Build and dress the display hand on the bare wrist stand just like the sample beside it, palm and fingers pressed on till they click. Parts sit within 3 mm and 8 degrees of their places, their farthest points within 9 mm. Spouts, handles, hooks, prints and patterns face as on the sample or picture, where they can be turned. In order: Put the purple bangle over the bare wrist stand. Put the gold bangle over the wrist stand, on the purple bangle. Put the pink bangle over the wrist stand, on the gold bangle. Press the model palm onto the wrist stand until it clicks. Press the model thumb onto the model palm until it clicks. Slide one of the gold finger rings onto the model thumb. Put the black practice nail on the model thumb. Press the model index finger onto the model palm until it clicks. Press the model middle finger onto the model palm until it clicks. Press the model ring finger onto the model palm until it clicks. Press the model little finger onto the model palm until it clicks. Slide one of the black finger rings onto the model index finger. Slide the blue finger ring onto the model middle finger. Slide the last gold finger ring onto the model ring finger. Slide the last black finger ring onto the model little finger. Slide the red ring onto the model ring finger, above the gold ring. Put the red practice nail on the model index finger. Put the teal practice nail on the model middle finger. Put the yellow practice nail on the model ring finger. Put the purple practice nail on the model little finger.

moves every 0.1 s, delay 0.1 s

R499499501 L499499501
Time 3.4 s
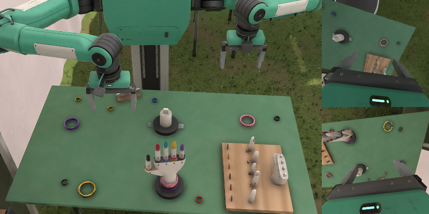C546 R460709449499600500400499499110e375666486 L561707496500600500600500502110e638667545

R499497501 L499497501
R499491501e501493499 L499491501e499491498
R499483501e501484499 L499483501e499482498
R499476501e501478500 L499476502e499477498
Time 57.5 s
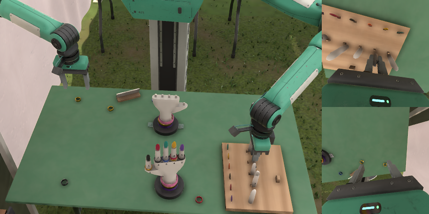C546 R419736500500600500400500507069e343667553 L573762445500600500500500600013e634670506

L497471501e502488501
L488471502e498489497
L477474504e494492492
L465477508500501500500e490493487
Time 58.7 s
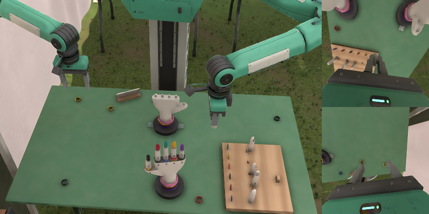C546 R419735500500600500400500507069e343667553 L534734464500600500503500600013e620661491

L465488538500501501500
L469491539500501501500
L474495539
L480500534501501500500
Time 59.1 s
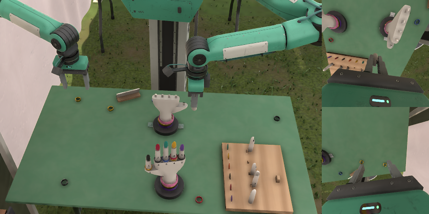C546 R419736500500600500400500507069e343667553 L520730480500600499505501600013e610661485

L487505526
L493510516
L498512507
L500509503
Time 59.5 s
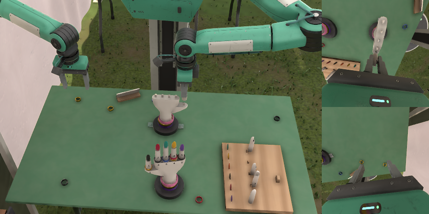C546 R419736500500600500400500507069e343667553 L515733490500600500506500600013e606664483

L501504501
hold
hold
hold
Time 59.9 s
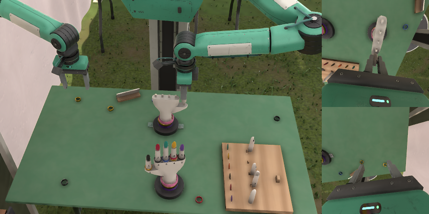C546 R419736500500600500400500507069e343667553 L515735490500600500506500600013e606665483

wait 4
L502503500500501500500
L502506500500502500500
L501507501
L500506502
hold
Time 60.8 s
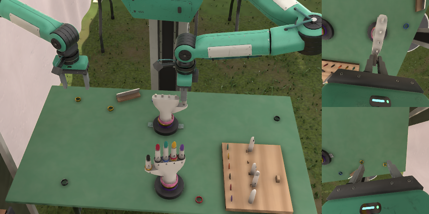C546 R419736500500600500400500507069e343667553 L515737490500600500507500600013e606666483

L501501501
L501500501500500500500
hold
L501500501
L501505501e497500499
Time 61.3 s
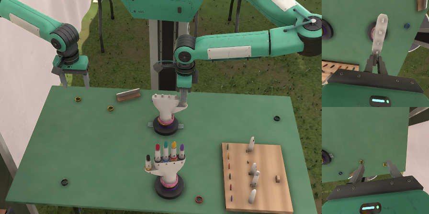C546 R419736500500600500400500507069e343667553 L515738490500600500507500600013e606667483

L501510501
L501511501
L501515501
L501517501
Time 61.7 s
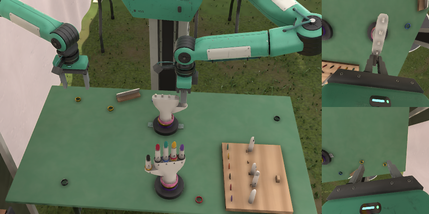C546 R419735500500600500400500507069e343667553 L515739490500600500507500600013e606666483

L501516501
L501510501
L501503501
L501500501
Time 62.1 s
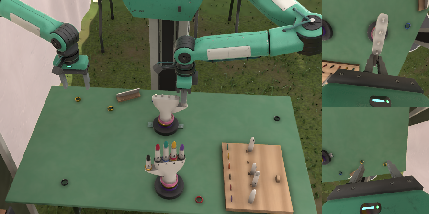C546 R419736500500600500400500507069e343667553 L515739490500600500507500600013e606667483

L501498501
hold
hold
hold
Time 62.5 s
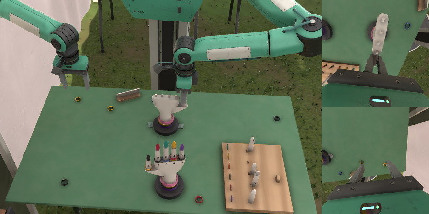C546 R419735500500600500400500507069e343667553 L515739490500600500507500600013e606667483

hold
R503497502500502500500 L501497501499500501515
R506496504500504500500 L501496501
R512502506500509500500 L501488501500500500500
R516512508500514500473 L501479501
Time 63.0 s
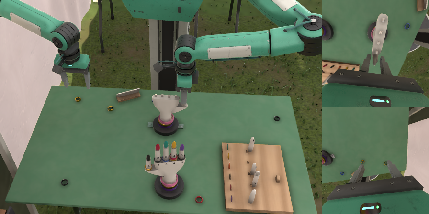C546 R421735501500600500401500515069e344667552 L515737490500600500507500600028e606665483

R519519509500516500500 L501475498
R520522510500517500500 L504475495
R521523510500517500500 L513479483e513486507
R520524510500517500500 L522484471e519488512
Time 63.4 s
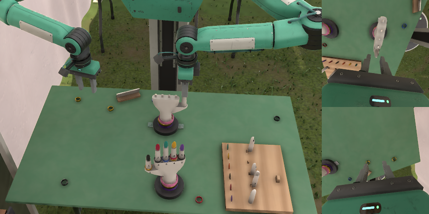C546 R430745505500600500408500539042e347673546 L517727486500600500507500600028e609659485

R520525510500518500500 L529489462e523491515
R521525510500518500500 L532493458
R520525510500517500500 L532497457
R519526510501516500500 L532499456
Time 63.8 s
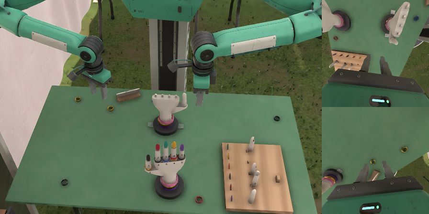C546 R439756508500600500421500562042e353683540 L530723468500600500507500600028e619657491

R517524509501515500500 L532500456
R514522507500512500500 L532502457
R508519505499507500500 L531504458
R503515503499504500500e505507497 L530506459
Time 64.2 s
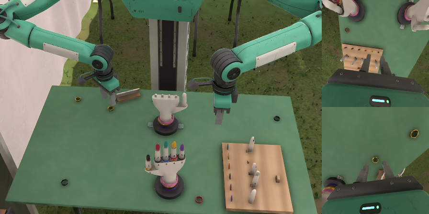C546 R445766511500600500434500575042e357691537 L543724448499600501507499600028e623658494

R501509501 L527509463
R500504500500500500500 L522511470499500499500
R500501501 L514513481
L506513492e496502496
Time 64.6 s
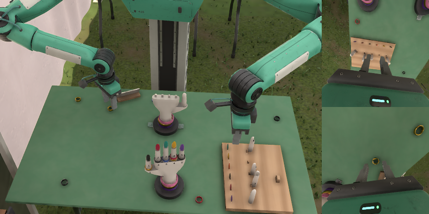C546 R445769511500600500435500576042e358692536 L552730434500600500507500600028e623661494

L502507498
L500501500
hold
hold
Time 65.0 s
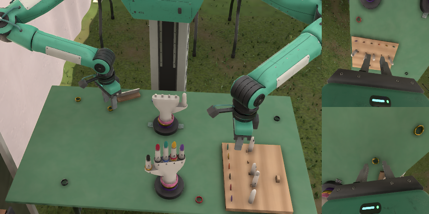C546 R445769511500600500435500576042e358692536 L553732434500600500507500600028e623660494

hold
hold
L499499501
hold
L499499501
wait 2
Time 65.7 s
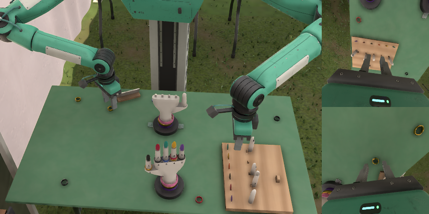C546 R445769511500600500435500576042e358692536 L553732434500600500507500600028e622660494

hold
R500505501
R499511501
R499512501
R500509501
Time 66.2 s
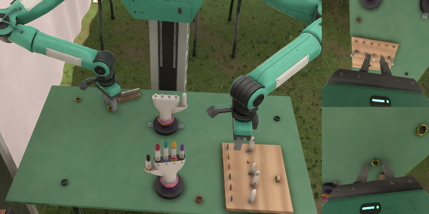C546 R445773511500600500435500576042e358694537 L553732434500600500507500600028e622660494

R500505501
hold
hold
R500499501500500500475
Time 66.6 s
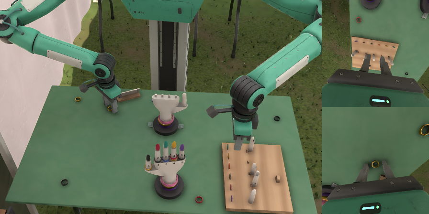C546 R445774511500600500435500576042e358695537 L553732434500600500507500600028e622660494

hold
hold
hold
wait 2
R501489500
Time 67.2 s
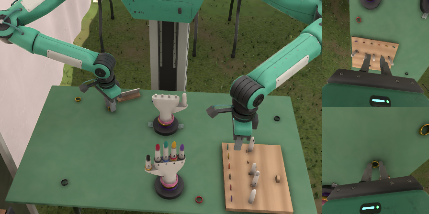C546 R445774511500600500435500576021e358695537 L553732434500600500507500600028e622660494

R504477499500501500500
R513466497500504500500
R522458494500507500500
R529457492500509500500e521487471 L500499501
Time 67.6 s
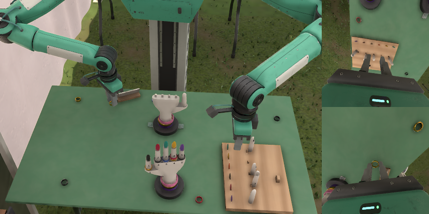C546 R450761509500600500439500579021e361691532 L553732434500600500507500600028e622660494

R533459490500510501500e526489467
R536461489500512501500
R539463488500513500500
R541466488500513500500
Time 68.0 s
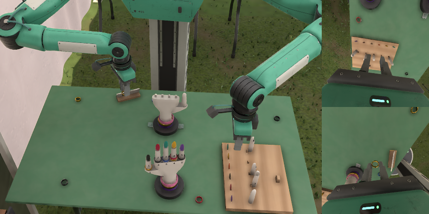C546 R466743504500600500454500589021e374687517 L553732434500600500507500600028e622660494

R542469488500513500500
R544471487500514500500
R545473486500514500500
R547477486500515500500
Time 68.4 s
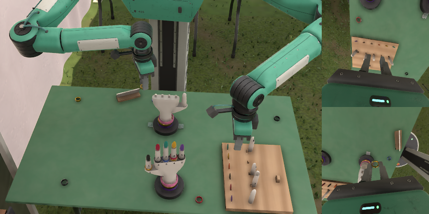C546 R485731498500600500474500596021e393684504 L553732434500600500507500600028e622660494

R548480486499515500500
R548484485499515500500
R547490485500515499500
R541499488499513499500
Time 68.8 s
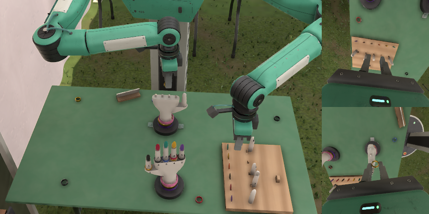C546 R507724491499600501497499600021e415682495 L553732434500600500507500600028e622660494

R531506491499511499500
R517512495
R506514498499502500500
R501510500
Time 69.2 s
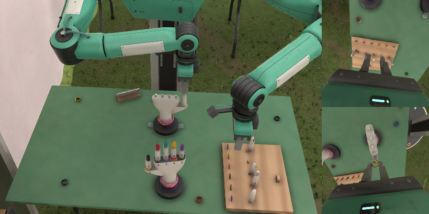C546 R516728488500600500507500600021e423684494 L553732434500600500507500600028e622660494

R499504501
R499501501
hold
hold
